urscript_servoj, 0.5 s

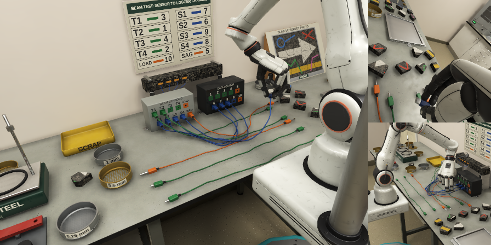R joints 4 16 110 -58 96 113, 479 -153 117, 2 -2 -100, -69 -72 0, 9, tips 21 50 176, 33 80 178, 8 81 177, -14 60 80, -31 60 72. Torso joints 468. Base. Camera -234 552 539, 80 -34 -49, -44 -90 -9
servoj([0.0765, 0.2846, 1.9157, -1.0136, 1.6713, 1.9683])
rq_move(239)
set_thumb([0.021, 0.050, 0.176])
set_index([0.033, 0.080, 0.178])
set_middle([0.008, 0.081, 0.177])
set_ring([-0.014, 0.060, 0.080])
set_little([-0.031, 0.060, 0.072])
set_torso([0.468])
set_base([0.000, 0.000, 0.0000])

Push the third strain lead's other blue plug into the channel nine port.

servoj([-0.0264, 0.3085, 1.9168, -1.0637, 1.4887, 1.8842])
rq_move(255)
set_thumb([0.024, 0.079, 0.165])
set_index([0.031, 0.066, 0.173])
set_middle([0.008, 0.068, 0.171])
set_ring([-0.015, 0.060, 0.080])
set_base([0.000, 0.000, 0.0003])
